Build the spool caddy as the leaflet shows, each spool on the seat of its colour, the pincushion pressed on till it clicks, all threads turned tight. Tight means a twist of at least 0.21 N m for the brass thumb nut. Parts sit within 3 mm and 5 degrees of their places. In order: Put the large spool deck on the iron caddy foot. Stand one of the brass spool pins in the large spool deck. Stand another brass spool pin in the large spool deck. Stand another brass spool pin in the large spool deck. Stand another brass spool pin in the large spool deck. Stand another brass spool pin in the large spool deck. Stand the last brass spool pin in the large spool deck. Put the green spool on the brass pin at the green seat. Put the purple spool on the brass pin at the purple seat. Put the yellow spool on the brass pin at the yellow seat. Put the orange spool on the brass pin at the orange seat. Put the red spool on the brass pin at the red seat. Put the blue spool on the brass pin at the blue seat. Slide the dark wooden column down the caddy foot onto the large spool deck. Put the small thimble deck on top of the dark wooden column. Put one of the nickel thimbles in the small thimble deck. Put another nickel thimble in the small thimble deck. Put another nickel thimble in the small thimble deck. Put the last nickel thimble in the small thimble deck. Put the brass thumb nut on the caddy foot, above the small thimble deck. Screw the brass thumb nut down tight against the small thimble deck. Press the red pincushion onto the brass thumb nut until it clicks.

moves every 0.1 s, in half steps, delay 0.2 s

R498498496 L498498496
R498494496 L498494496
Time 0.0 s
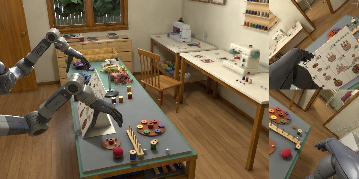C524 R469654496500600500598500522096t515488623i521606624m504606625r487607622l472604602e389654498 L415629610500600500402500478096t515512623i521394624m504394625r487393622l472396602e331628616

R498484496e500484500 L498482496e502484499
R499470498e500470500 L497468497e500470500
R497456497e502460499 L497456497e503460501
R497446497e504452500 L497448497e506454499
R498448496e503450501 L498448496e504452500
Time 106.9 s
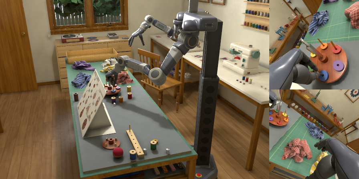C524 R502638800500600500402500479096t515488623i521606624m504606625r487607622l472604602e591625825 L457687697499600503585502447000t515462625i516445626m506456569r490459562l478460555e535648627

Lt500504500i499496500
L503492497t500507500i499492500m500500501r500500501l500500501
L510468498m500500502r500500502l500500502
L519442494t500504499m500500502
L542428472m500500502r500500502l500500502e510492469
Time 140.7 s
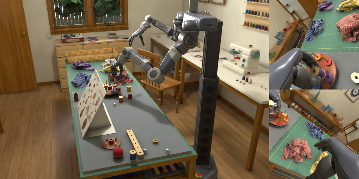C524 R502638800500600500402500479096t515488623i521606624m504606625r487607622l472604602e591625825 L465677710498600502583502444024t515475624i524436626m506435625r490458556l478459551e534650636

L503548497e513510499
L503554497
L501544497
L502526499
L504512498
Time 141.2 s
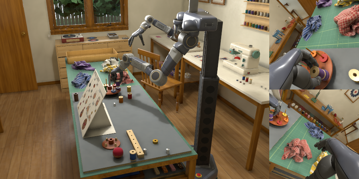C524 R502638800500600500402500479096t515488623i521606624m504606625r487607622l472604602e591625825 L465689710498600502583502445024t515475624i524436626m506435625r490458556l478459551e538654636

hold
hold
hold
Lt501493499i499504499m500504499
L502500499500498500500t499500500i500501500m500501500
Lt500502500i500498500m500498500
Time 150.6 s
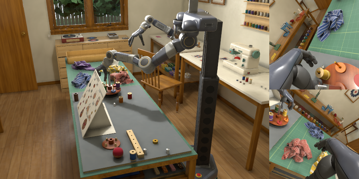C524 R502638800500600500402500479096t515488623i521606624m504606625r487607622l472604602e591625825 L435678708499600501590501457044t515483625i524424625m506424625r490460562l478461557e520635646

L586508419499518498500r500500502l500500502
L588528418499520498500r500500502
L585544422499520498500r500500502e583554440
L582552425499518498500
L577558428499518498500
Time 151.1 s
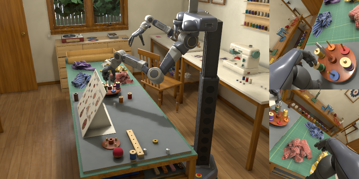C524 R502637800500600500402500479096t515488623i521606624m504606625r487607622l472604602e591625825 L457680688499600500582501442044t515483625i524424625m506424625r490460565l478461560e538650627

L569562435499518498500
L554556454499514498500
L533546472499510498500
L516526486499506498500
hold
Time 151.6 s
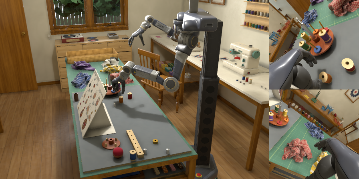C524 R502637800500600500402500479096t515488623i521606624m504606625r487607622l472604602e591625825 L472695674499600500573501432044t515483625i524424625m506424625r490460565l478461560e559661623

hold
hold
L504516498
L504532498
L504540498
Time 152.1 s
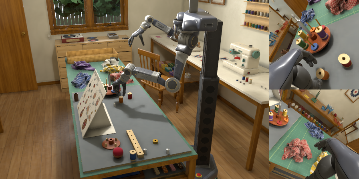C524 R502638800500600500402500479096t515488623i521606624m504606625r487607622l472604602e591625825 L473697673500600500572500431044t515483625i524424625m506424625r490460565l478461560e559661624

L501536497
L501520497
hold
hold
hold
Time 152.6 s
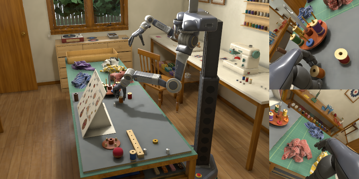C524 R502638800500600500402500479096t515488623i521606624m504606625r487607622l472604602e591625825 L473704673500600500572500431044t515483625i524424625m506424625r490460565l478461560e561663625

L502500499
Lt500494500i500505500m500505500
hold
Lm500505500
Lt500495500i500504500m500505500
Lt500495500i500504500m500505500
Li500504500m500505500
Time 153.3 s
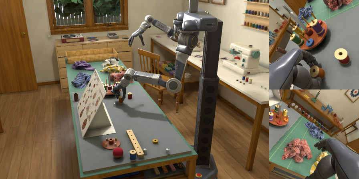C524 R502638800500600500402500479096t515488623i521606624m504606625r487607622l472604602e591625825 L473704673500600500572500431032t515477625i524429625m506430625r490460565l478461560e561663625

Lt500495500i500504500m500505500
Lt500500499i500504501m500500499
Lt500497499i499500500m500501499
Lt501491498i499502499m500504498l501500499
Lt501486497i499504498m500506498r500500497l501500497
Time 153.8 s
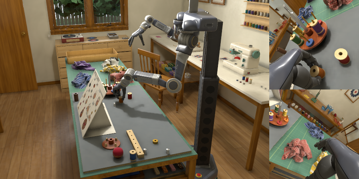C524 R502638800500600500402500479096t515488623i521606624m504606625r487607622l472604602e591625825 L473704673500600500572500431027t515475625i524433626m506433625r490460565l478461560e561663625

Lt501488498
L508484503t501490498r500500497
L517460512500502500500r500500497l501500497e498496492
L523438531500504500500e489492490
L525424555500506500500r500500497
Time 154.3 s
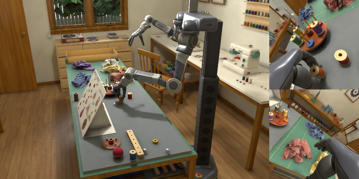C524 R502638800500600500402500479096t515488623i521606624m504606625r487607622l472604602e591625825 L474700675500600500572500431025t515473625i524433625m506433625r490460562l479461557e561662625

L516424574500508500500r500499497l500500498
L499428584500508500500t500489497i499505499m500506499l500500498
L480434591500506500500t500488497r500499498l500499498
L468442594500506500500m499507498r500499498l500499498
L458448592502506499500i499506498
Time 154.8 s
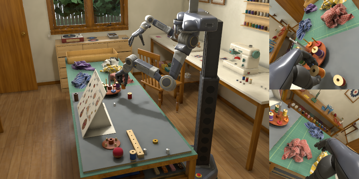C524 R502638800500600500402500479096t515488623i521606624m504606625r487607622l472604602e591625825 L475681695500600499568500426024t515472624i524432625m507433626r490460558l479461553e546656627

L448452589503508501500t501486496i499507498m500508497r499499499l500499499
L439456583501508502500r499499499e418432557
L429462576501506502500l500499499e426428564
L420468561503506501500r500498499l500499499
L415476541503506501500
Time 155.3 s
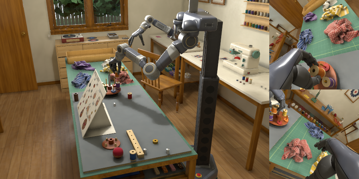C524 R502638800500600500402500479096t515488623i521606624m504606625r487607622l472604602e591625825 L460669719501600499562499422024t515472624i524433625m507434625r490458556l478459551e523639641

L424484517501504502500
L445494494
L467500484502502504500
L488500488
hold
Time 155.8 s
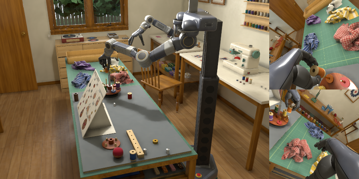C524 R502638800500600500402500479096t515488623i521606624m504606625r487607622l472604602e591625825 L442665725501600500559499419024t515472624i524433625m507434625r490457556l478458551e515626654

hold
hold
L502518495499500503500
L501536493498500505500
L502540490498500505500
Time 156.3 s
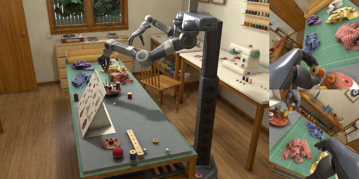C524 R502638800500600500402500479096t515488623i521606624m504606625r487607622l472604602e591625825 L442668724499600499559500419024t515472624i524433625m507434625r490457556l478458551e515627654

L503536492498500505500
L502528495
L504520498
L502514499
L501516497
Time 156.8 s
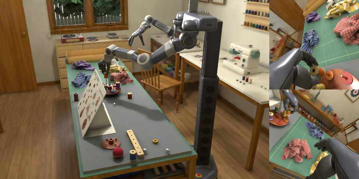C524 R502638800500600500402500479096t515488623i521606624m504606625r487607622l472604602e591625825 L442676723496600498559501419024t515472624i524433625m507434625r490457556l478458551e518632653

L503528497
L504540498
L503546497
L503546497
L504536498
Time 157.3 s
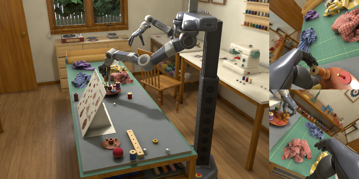C524 R502638800500600500402500479096t515488623i521606624m504606625r487607622l472604602e591625825 L441685723496600498559501419024t515472624i524433625m507434625r490457556l478458551e519634655

L504520498
L501506497
hold
hold
hold
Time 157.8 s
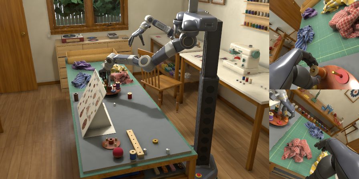C524 R502638800500600500402500479096t515488623i521606624m504606625r487607622l472604602e591625825 L442691723496600498559501419024t515472624i524433625m507434625r490457556l478458551e520636656

hold
L503498497500498500500t500490497i499505499m499506498
Lt500496499i500502499m500502499
Lt500501500i500499500m500499500
L504498498500502500500t500502500i500498500m501498500
Lt500503500i500496500m500497500
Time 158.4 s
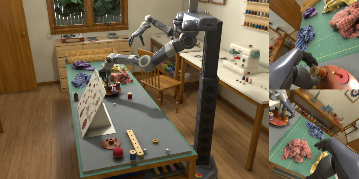C524 R502638800500600500402500479096t515488623i521606624m504606625r487607622l472604602e591625825 L441691723496600498560501420026t515473624i524432625m506433625r490457556l478458551e520636656

L503492497t500504500i500496500m500496500e495492498
L503476497t500508500i500492500m500492500r500502504l500501504e492488493
L504460500i500495500l500501503
L524450513500498500500r500502507l501502506
L549450521500496500500l500500503
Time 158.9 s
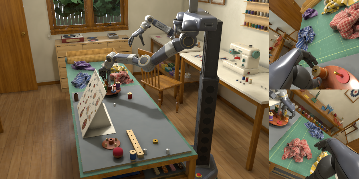C524 R502638800500600500402500479096t515488623i521606624m504606625r487607622l472604602e591625825 L442686723496600498559501419041t515481624i524424625m507425625r490459559l478459553e519634654

L580466512501494497500r500500504l500500503
L604486492501492497500r500500502l500500502
L613504468501492497500r500500502
L609518450501492497500r500500502e565562440
L598528435501492497500l501500501
